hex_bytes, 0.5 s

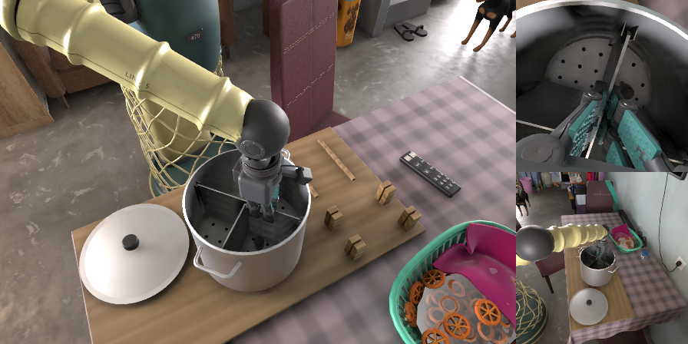R -3 580 356, 1 100 1, -38 1 -92, 3. Camera 755, -2 79 62, 100 2 0

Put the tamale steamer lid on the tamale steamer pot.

8017FA7F5800800800CB3
